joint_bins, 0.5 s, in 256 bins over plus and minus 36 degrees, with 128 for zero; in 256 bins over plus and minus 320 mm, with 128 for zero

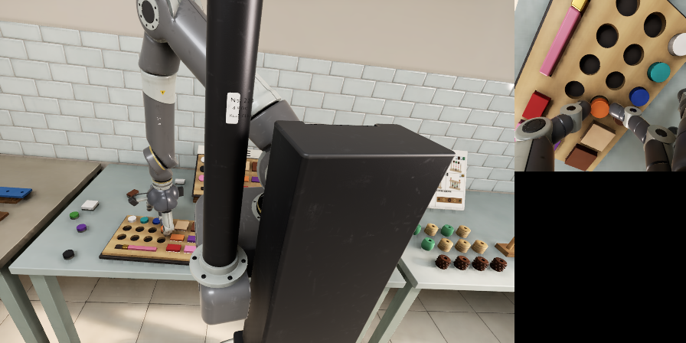R joints -47 48 -9 121 27 12 -7, 406 277 46, 5 2 -100, 96 27 5, 24, tips 0 -25 176, 30 111 168, 0 22 178, -30 111 168. Torso joints 880. Base. Camera -347 206 689, 84 -27 -48, -24 -96 11

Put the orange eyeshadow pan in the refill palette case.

128 128 128 128 128 128 128 44 128 126 128 128 128 128 128 131 129 128 128 128 128 128 128 128
